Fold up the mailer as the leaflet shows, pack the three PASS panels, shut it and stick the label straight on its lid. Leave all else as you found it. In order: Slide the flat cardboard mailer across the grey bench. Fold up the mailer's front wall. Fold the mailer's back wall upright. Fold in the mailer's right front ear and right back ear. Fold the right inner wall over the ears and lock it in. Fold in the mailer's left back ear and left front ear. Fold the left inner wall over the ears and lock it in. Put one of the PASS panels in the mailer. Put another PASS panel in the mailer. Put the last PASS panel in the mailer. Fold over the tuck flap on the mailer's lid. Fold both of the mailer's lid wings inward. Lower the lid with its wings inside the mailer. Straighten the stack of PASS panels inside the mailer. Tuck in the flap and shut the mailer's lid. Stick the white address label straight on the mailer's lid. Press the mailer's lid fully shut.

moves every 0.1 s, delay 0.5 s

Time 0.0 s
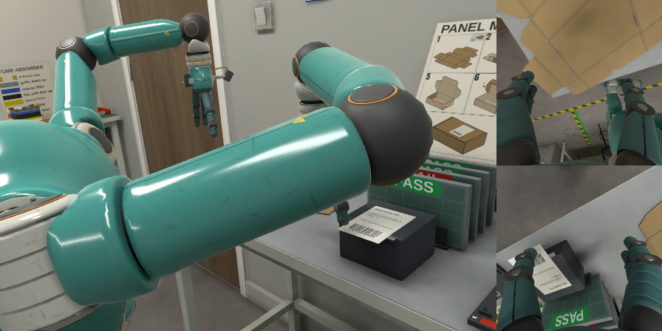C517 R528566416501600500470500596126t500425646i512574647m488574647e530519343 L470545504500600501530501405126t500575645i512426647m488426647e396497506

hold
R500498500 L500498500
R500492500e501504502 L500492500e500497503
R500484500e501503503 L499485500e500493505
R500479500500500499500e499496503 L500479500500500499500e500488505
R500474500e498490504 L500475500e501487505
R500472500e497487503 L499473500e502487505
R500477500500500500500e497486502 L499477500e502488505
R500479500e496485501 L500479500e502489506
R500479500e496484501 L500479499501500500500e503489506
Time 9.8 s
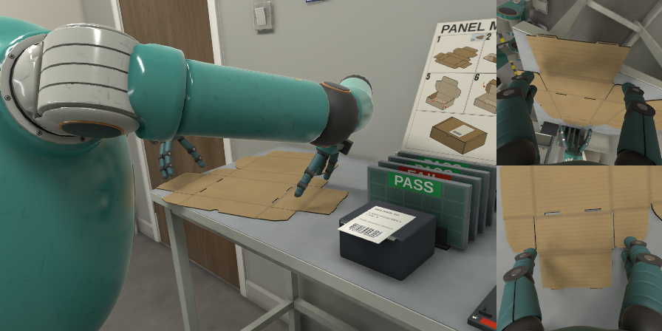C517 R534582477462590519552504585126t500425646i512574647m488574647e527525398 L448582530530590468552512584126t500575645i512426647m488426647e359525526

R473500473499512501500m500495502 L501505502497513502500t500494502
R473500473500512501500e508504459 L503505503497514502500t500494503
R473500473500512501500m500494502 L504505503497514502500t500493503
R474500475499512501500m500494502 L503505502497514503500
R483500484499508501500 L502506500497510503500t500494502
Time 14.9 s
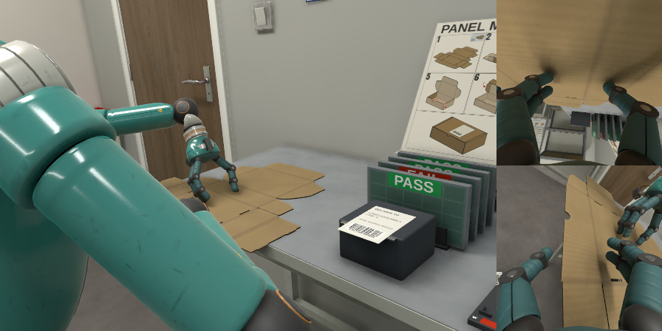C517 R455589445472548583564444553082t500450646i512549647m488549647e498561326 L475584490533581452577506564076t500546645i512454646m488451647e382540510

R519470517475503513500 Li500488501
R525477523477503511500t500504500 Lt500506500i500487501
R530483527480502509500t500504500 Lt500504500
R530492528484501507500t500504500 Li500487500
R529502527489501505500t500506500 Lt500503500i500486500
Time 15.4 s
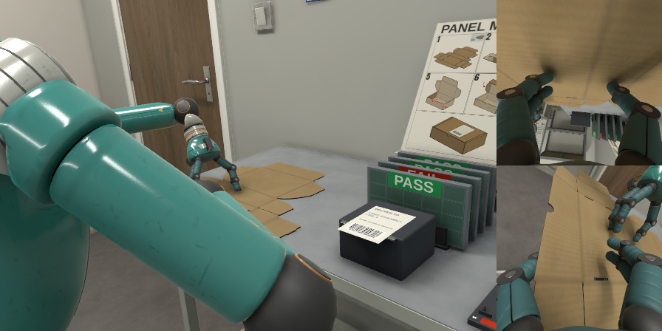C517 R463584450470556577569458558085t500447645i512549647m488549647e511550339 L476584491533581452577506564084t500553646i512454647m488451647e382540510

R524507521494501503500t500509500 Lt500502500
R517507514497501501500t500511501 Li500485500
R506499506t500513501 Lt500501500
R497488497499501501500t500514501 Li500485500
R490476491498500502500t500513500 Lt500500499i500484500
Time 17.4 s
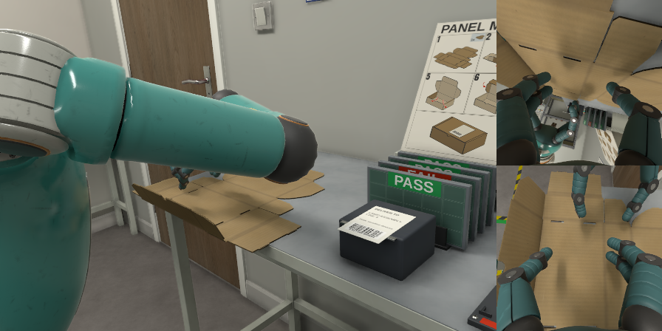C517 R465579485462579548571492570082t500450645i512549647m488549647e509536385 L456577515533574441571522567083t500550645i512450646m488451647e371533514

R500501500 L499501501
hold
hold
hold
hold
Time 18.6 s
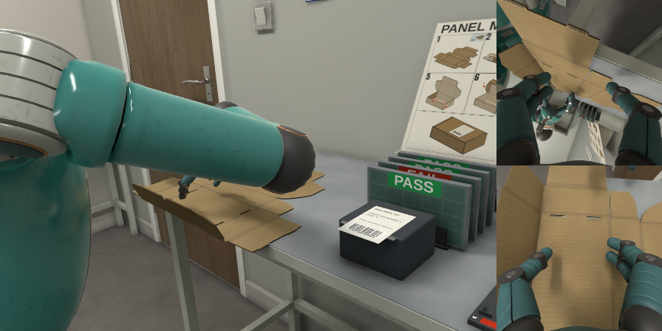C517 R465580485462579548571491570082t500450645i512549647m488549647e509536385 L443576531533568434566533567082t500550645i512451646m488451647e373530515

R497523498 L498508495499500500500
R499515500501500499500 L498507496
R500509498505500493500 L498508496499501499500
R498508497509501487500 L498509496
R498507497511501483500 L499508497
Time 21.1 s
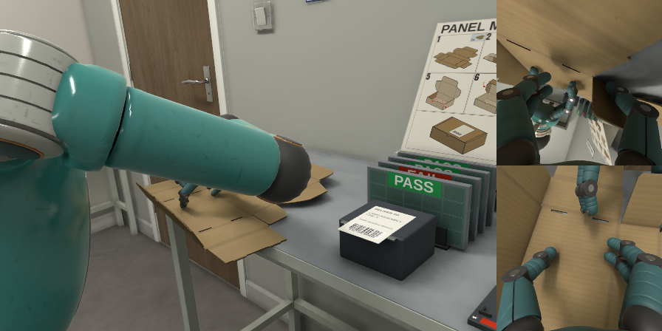C517 R463586484460578548570493571075t500455646i512549647m488546646e508539385 L461582508543564436565527571082t500549646i512451646m488451647e370541511

R499512497498502499500 L499501501499504501500
R500515497503502491500t500502500 L499501501499504502500t500495500
R500513496508501486500 L499501501499503502500
R499509496510501484500m500505500 L499502501500503502500t500494500
R499509496512501483500t500503500i500499500 L499503500500504502500t500495500
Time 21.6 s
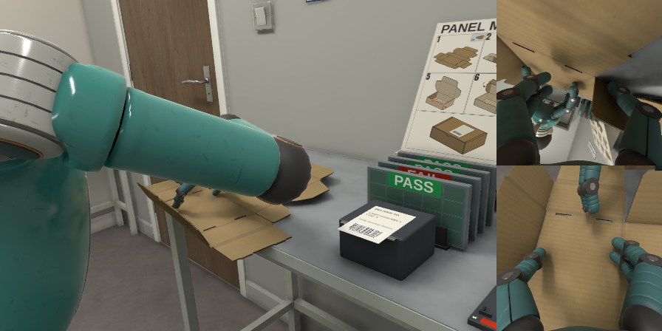C517 R462585484456577546572499569100t500439645i512556647m488557647e508539385 L461582509540564434567528568085t500552645i512451646m488451647e372540511

R501509497512501483500t500507501i500495500m500494501 L500502500499504502500t500498500
R503509498508501488500t500512502i500491501m500488502 L503502496498504501500t500500501
R505510500t500519501i500487501m500482502 L506502490498505499500t500501500
Rt500518501i500491501 L508502487498506499500t500502500
R507511502499501499500t500514501i500497500m500486501 L508502487498506498500t500503500
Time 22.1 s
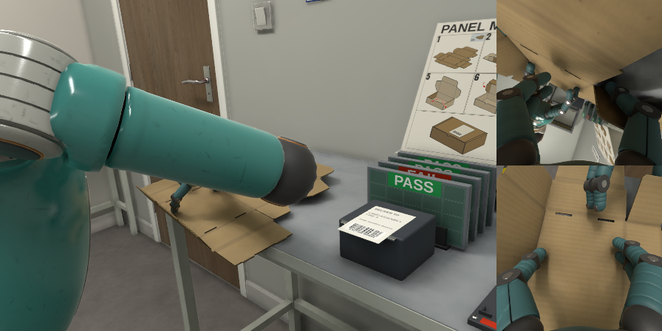C517 R460585482473576559571474566102t500441645i512557647m488564646e509540381 L460582509534564431571531564080t500548645i512451646m488451647e377539511

R509512504493501506500t500508501i500503500m500492501 L507502492500503497500t500503500
R511513506487501513500t500504501i500506500m500497500 L506502496501500497500
R511514505484501516500t500502501i500507500m500500501 L505501500502498497500
R509514504484501517500t500500501i500506499m500502500 L505499502502498496500
R506515501488500512500t500496500i500504499m500504501
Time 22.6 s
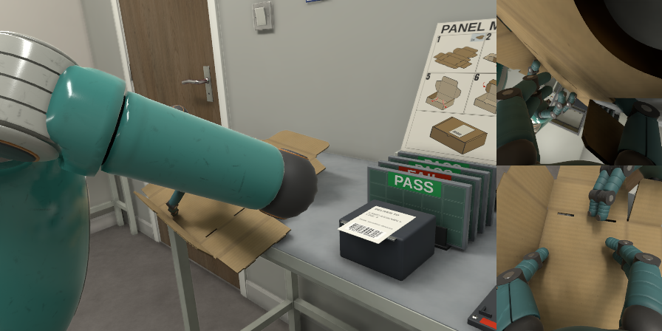C517 R459585481480573566567460563089t500445645i512545647m488558647e509543379 L462582505528562427576532557079t500547645i512451646m488451647e381540510

Rt500494499i500505499m500508500 L504497502t500504500
Rm500509501
R502514498496501503500i500503500m500510501 Lt500506500
R502514498m500510501
Rm500511501 Lt500506500
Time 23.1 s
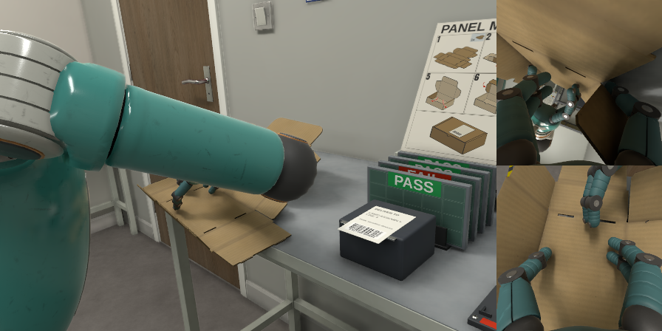C517 R461585483462577551573491568087t500448646i512552647m488550646e509538384 L464583504532562428577527558079t500547645i512451646m488451647e380541510

Rm500511501
Rm500510501
Lt500501501
hold
R502513499495500503500 Lt500498501
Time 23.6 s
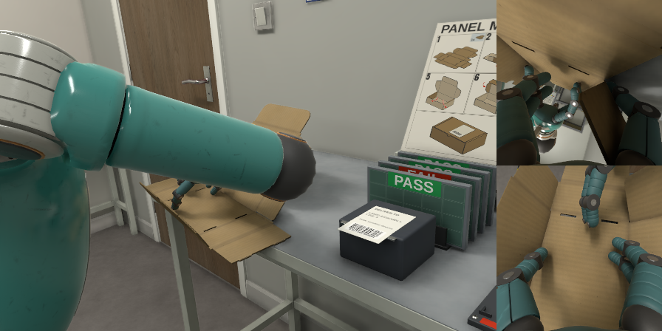C517 R461585483462577551573491568096t500443645i512556647m488554646e509538383 L464583504532562428577527557082t500549645i512451646m488451647e380541510

Rm500505500 L501499500502500499500
Lt500497500
Lt500496500
Rt500499501 L501498501502499497500t500495500
Rm500504501 L502497503506495491500
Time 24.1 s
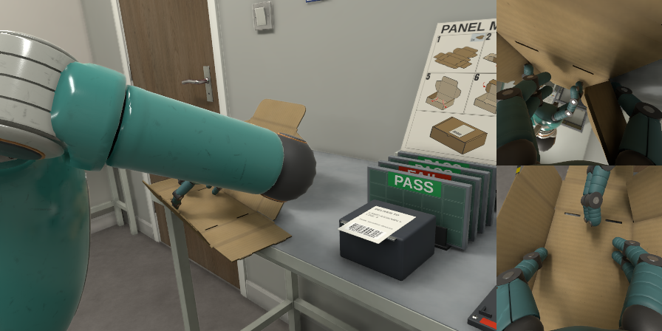C517 R461586483462577551573491568098t500443645i512557647m488559647e509538383 L464582504532561428577527557086t500554646i512451646m488451647e380541510

L502495505510491484500t500495500
Rt500498500m500503501 L499494501510490480500t500494500
Rt500497499m500502500 L495495496509491480500t500494500
Rt500496499 L493495493508493480500t500494500
Rm500501500 L493495493508494481500t500494500
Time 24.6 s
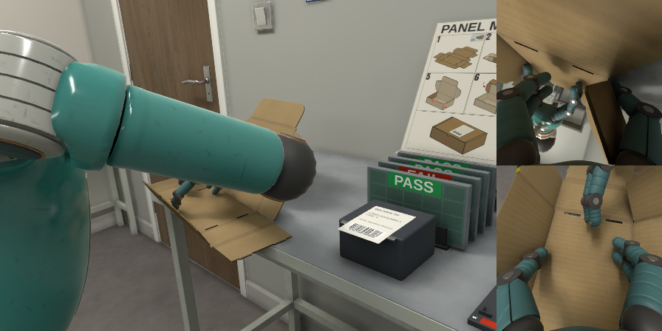C517 R461586483462577551573491568098t500443645i512557647m488559647e509538383 L465583504534562429577525558086t500553646i512451646m488451647e379541510

Rm500501500 L493497494507495483500t500494500
Rt500497500m500502500 L494502494506496487500t500494500
Rt500497500 L497507496
L498512498502500497500
Li500499501
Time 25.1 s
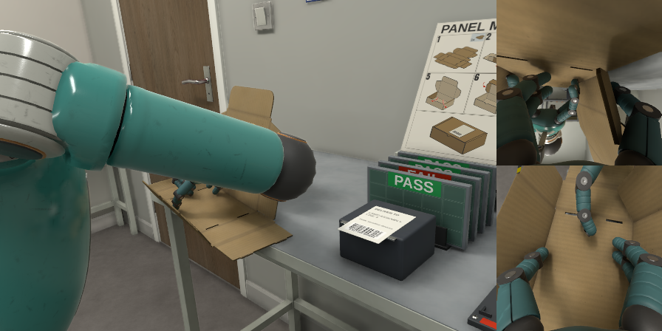C517 R461586483461577550572492568098t500443646i512557647m488559647e509538384 L464582503564555446569491572084t500552646i512451646m488451647e355549506

L499512498
Li500498502
Rt500496499
R502509499
R502503499t500495499m500501500 Li500497502
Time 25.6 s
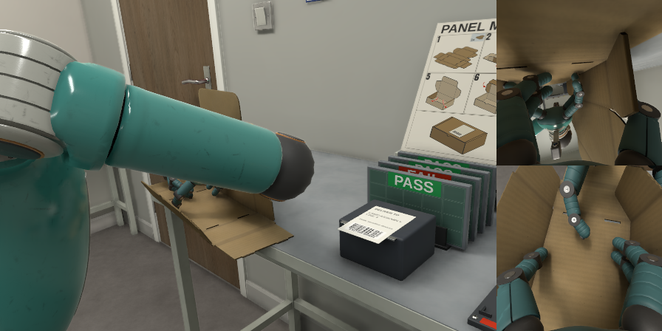C517 R461586483460577549572493569097t500443646i512557647m488557647e509538384 L463581502573547451564478574081t500550646i512452645m488451647e350552502

R504497495496502502500t500502500i500495500m500496500
R514494480497505502500t500504500m500495500e512493481 Li500496502
R523494467498507502500i500495500e519493464
R528496460498508501500i500496500m500495500e518494456 Li500496502
R525500464499507501500t500502500m500495500e514497459
R515508480500504501500t500502500 Lt500497500
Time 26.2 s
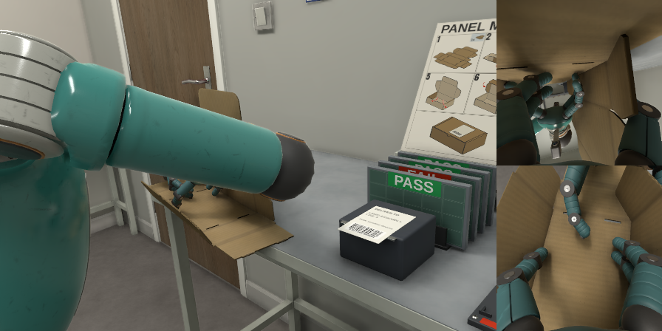C517 R462586483461578549573494569098t500443645i512557647m488558647e509538384 L463581502573547450564479574081t500550646i512452646m488451647e351552502

R504518494499502501500t500503500
R500513500t500506500i500494500m500494500 Lt500497499i500495501
Rt500519499i500484499m500485500
R500512499t500501500i500501500m500500501
Rt500495500i500505500m500501502 Lt500497500i500494501
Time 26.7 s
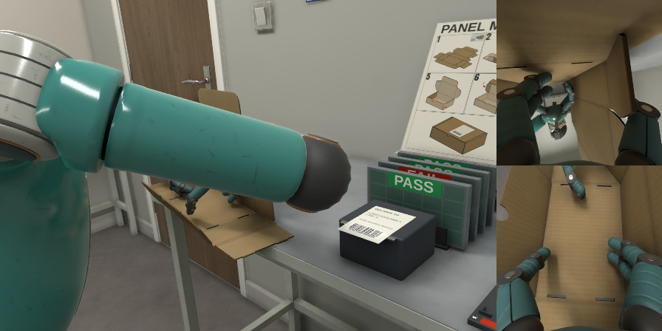C517 R474585466465578552581497559086t500447645i512550647m488550646e517536365 L463581502573547450564479574081t500549646i512452647m488451647e351552503

hold
R501511500497498503500 L499512499503497499500i500493501
R503511503496496503500m500500503 L498512500503495499500i500493500
R505511506496494502500 L496513501503492499500i500492500
R505512508497492503500m500503503 L494513502503491499500e482507490
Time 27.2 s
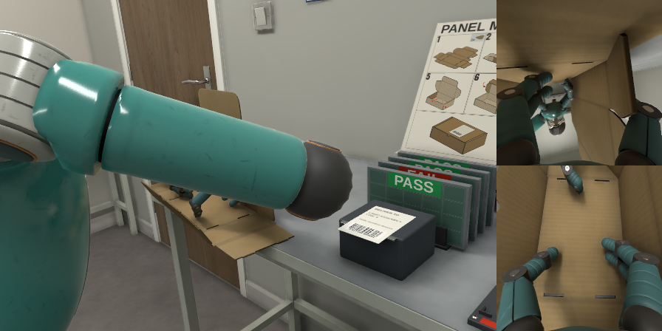C517 R474586466467578554581494558076t500454646i512546647m488549645e517537364 L463581502573547450564479573081t500550645i512453647m488451647e351552503

R505512508497491503500 L493513503503490499500t500497501
R505512508496491503500m500505502 L493512503503490499500
R503512507496492503500m500507502 L494512502503492500500i500492501
R501512505496494503500 L495512502503495500500t500496500
R500512503m500508502 Li500491501
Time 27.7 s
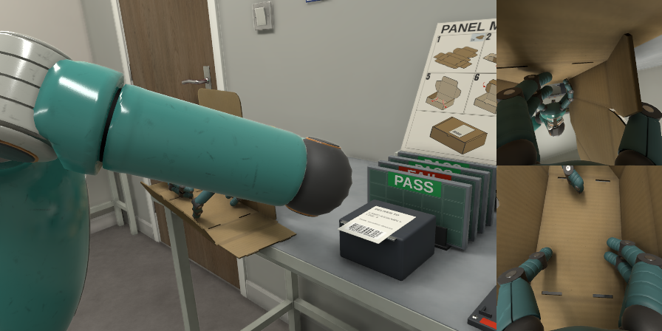C517 R476586467464578551576493564080t500450645i512549647m488545646e517536366 L462581502576548456558478578082t500550645i512452647m488451647e347552501

Rm500509502 Lt500495500i500491500
Rm500510501
Rm500511501
R498511502 L498513500i500491500
R499505502m500512501 L498515500
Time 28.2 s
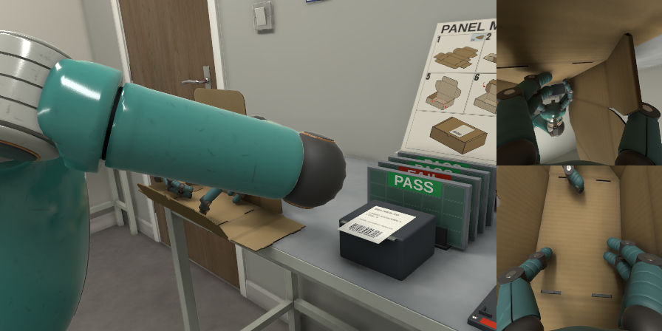C517 R478586470459578547569494572080t500450645i512549646m488545647e516535370 L460581503581547465550478584082t500551646i512452647m488451647e342552500

R501497498498500504500m500513501 L497516500t500496499i500490500
R511490482502506509500m500512500
R521485465505511512500m500502499e509500445 L497516499
R525491455504509508500m500494499e508495441 Li500491500
R525498455m500492499
R525502455
R523501455
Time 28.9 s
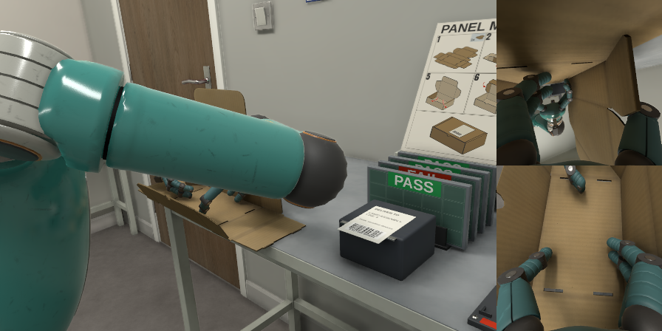C517 R479584467456576549572497569086t500450645i512549646m488557648e517535365 L460581504581547464550478584081t500549645i512451647m488451647e342552500

R514502452 Lt500498500
R501502456m500499500
R479501479
R466501503 Li500491500
R480501517
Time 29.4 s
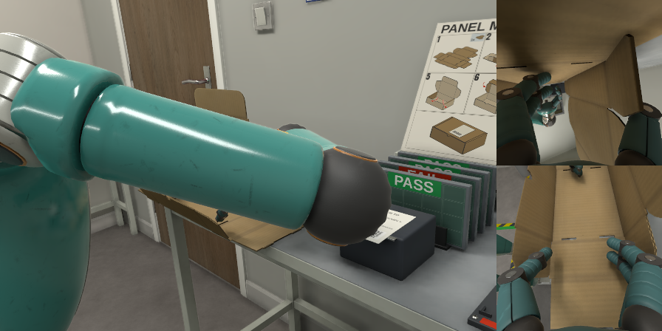C517 R492581445456571555578500563083t500450645i512549646m488550647e520533341 L461581504581547464550478584081t500549645i512451646m488451647e342552500

R503501523e504504522
R515501525 Lt500498500
R514501527
R506502534t500501500 Lt500499501
R497501541
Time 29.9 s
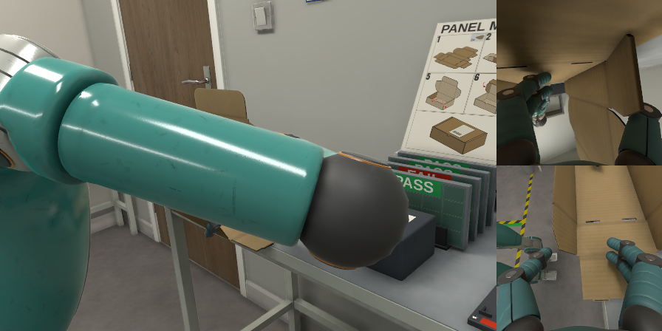C517 R485581433455571555577500563083t500450646i512549646m488549647e518529326 L460581504581547464550478584082t500550645i512451646m488451647e342552500

R485500541
R481501531 Lt500497500i500491501
R503501505
R529501479t500501500
R542502465
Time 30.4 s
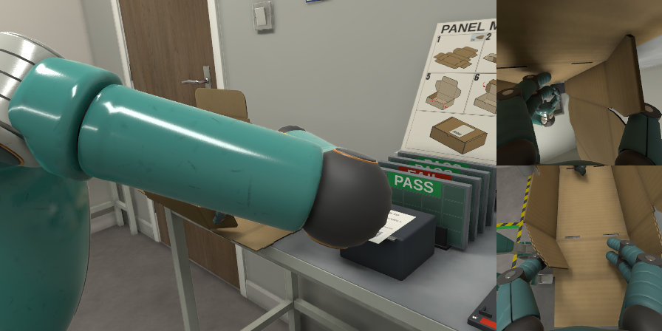C517 R489581450455571554577500564083t500449645i512549646m488549647e520534344 L461581504581547465549478584083t500551646i512451646m488451647e342552500

R544501466t500499500e502490468 Lt500496500
R547501476t500499500e502491480
R545501490
R528501517
R507501535
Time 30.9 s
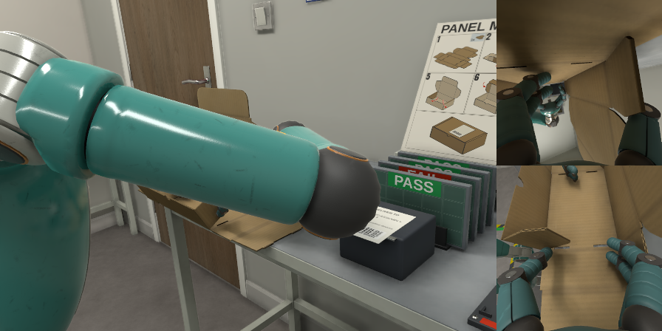C517 R492581451455571554577500563082t500450645i512549646m488549647e520534347 L460581504581547465549478584083t500551646i512451647m488451647e342552500

R488501524
R478501502 Lt500496500
R474500492
R473500494
R468501505 Lt500496499
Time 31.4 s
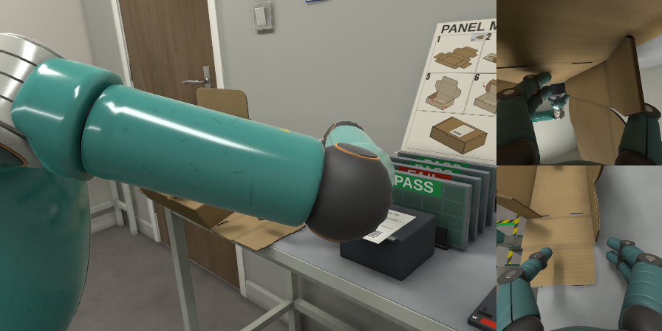C517 R512581450455571555577500563082t500450645i512549646m488549647e520533346 L460581504581547465549478584083t500551646i512451647m488451647e342552500

R464501516e500502514
R465500526e499503525 Li500491500
R469500533e497505533
R472500537e496506538
R479500531 Lt500497500
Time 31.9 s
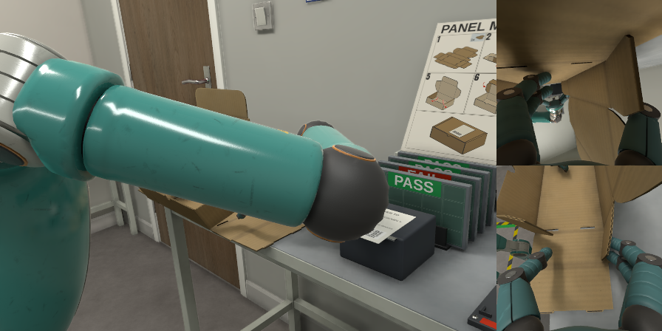C517 R498581450456571555578500563083t500450645i512550646m488549647e520533344 L460581504581547465550478584082t500550646i512451647m488451647e342552500

R501501502 L497516498504499500500t500496501
R521501472
R527502456501500501500
R520502453502500502500 L496517498t500497500i500497500
R510504451504500503500 Lt500493500i500504500m500505500
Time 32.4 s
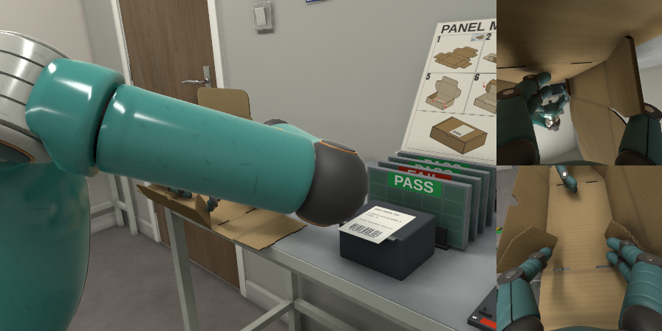C517 R482581465455571555578500563082t500450645i512548647m488549647e519535359 L460581504581547464549479584082t500550645i512451647m488451647e342552500

R502504454504499504500e493495450 L495517498t500488500i500508500m500509500
R499503473 Lt500484500i500511501m500511500
R500501493501500501500 Lt500485500i500510501m500507500
Lt500488500i500507501m500501500
Lt500491500i500505501m500496500
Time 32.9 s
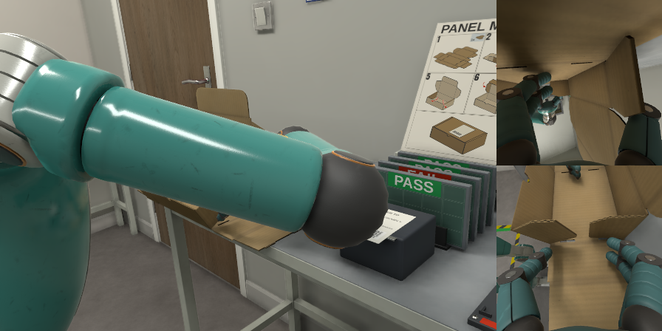C517 R491582446454569556578500563082t500450645i512549646m488549647e520534342 L460581504581546465549478585082t500551645i512451646m488451647e342552500

Lt500494500i500504501m500495500
Lt500495500i500503501m500495500
Lt500495500i500501501m500496500
R501501502 Lt500496500m500496500
Li500500501
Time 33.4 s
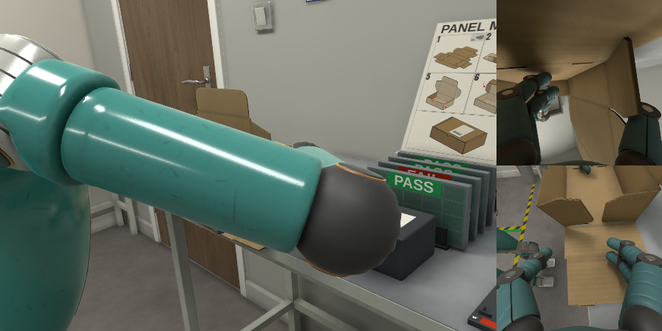C517 R491582436452565559577500563082t500450645i512549646m488549647e518533328 L460581504582546465549478585077t500550645i512452646m488460647e342552499

R500501501
hold
Lt500493501i500501501m500501500
R500502487501500501500 L496517500
R499504465503500503500 L495517500t500492501i500502501m500502500
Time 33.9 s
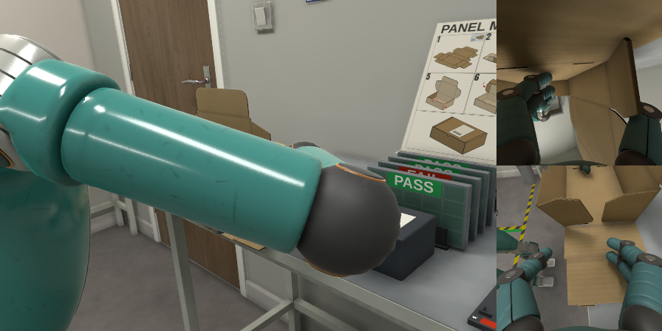C517 R491583436452565558577500563082t500450645i512549646m488549647e518533329 L460581503582546465549478585083t500553645i512453646m488453647e341552499

R498505451505500504500 Lt500491500i500503501m500502500
R498505448506500504500 Lm500502500
R498505448506500504500
R498506449505500505500
R499518467504500504500 Lt500493500i500502501m500499500
R502537495e491525502 Lt500494500i500501501
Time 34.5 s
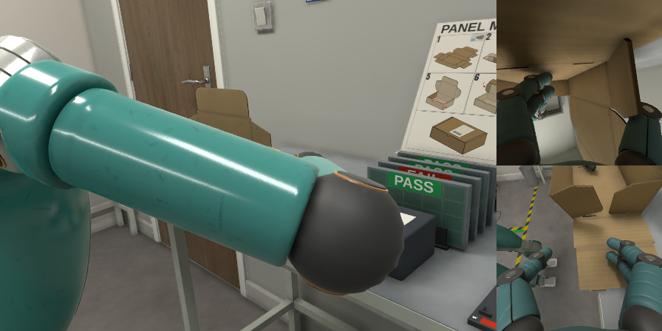C517 R491584426450562560577500563082t500450645i512549646m488549647e516532322 L460581503582546465548478585082t500552645i512453646m488454647e341552499

R498536523e502533523 Li500500501m500498500
R491518541e510526532 Lt500494501m500498500
R488490539
R489465525i500501500
R503462519495500496500t500491500i500511500m500509500 Lt500492500i500501501m500501500
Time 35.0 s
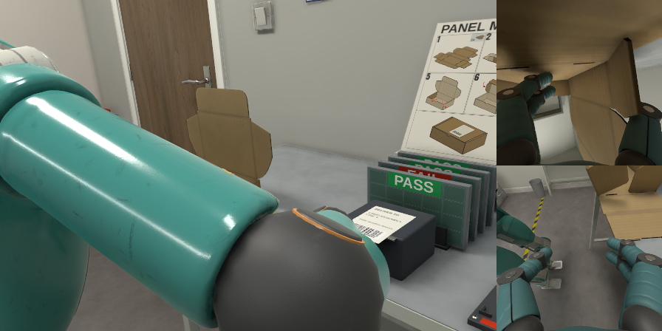C517 R490592404446553566578500563082t500450645i512549646m488549647e504532300 L460581503582546465548478585082t500553645i512453646m488455647e341552499

R522476526487499491500t500485500i500519499m500515500 Lt500490500i500502501m500502500
R519483533485501488500i500520499m500513500 Li500503501m500503500
R498483533487504487500i500516498
R481480529492505484500i500510498 Li500503501m500501500
R477478525497503480500i500504499 Lt500493501i500502501m500499500
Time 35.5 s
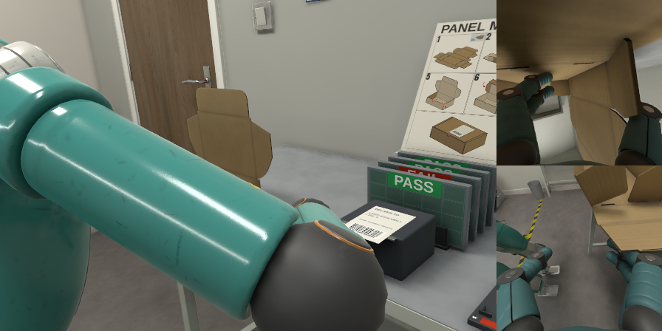C517 R487586420448556564578500563086t500448645i512550647m488551647e511533311 L460581503582546465548478585083t500553645i512453646m488453647e341552499

R477481524501503479500i500501500 Lt500494501i500501501m500498500
R477485526503506480500i500498500 Lt500495501i500500501m500497500
R479488526504507482500i500496500 Lt500495500
R482491525505506484500i500498501m500499500
R489495520504502489500t500509500i500490501m500491500 Lt500492500i500501501m500501500
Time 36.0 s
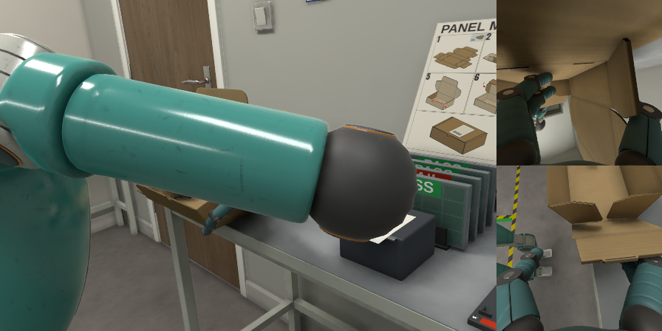C517 R486576435471578555580488559116t500435645i512572645m488563647e522523331 L460581503582546465548478585081t500552645i512453646m488456647e341552499

R496497514502498493500t500511500i500485501m500489500 Lt500490501i500502501m500502500
R500499510501495495500m500496500
R500501509500494496500t500494500i500488501m500495500 Lm500502500
R501502509499492497500t500496501i500498501m500498500 Lt500491500
R501503509497489499500t500505502i500493502m500492501
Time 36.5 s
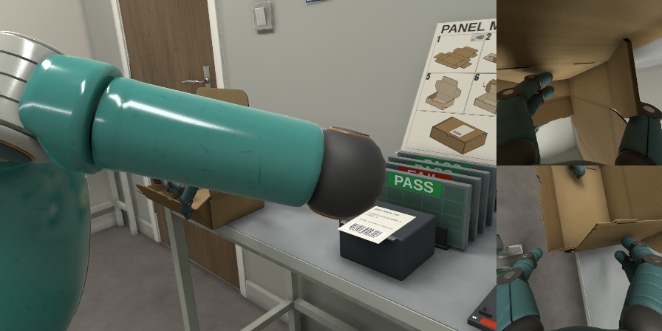C517 R476570447499579562578462550114t500435645i512570646m488563647e521529349 L460582503582546465548478585083t500554645i512453646m488453647e341552499

R501504509495488499500t500516501i500489501m500488500 Lt500492500m500499500
R502504509495488499500t500515501i500488501m500488500 Lt500493500i500501501
R501506509492486502500t500513499i500488500m500490499
R500508509487484506500t500510499i500490500m500492499 Lt500494501i500500501m500498500
R497504510481489511500t500506499i500495500
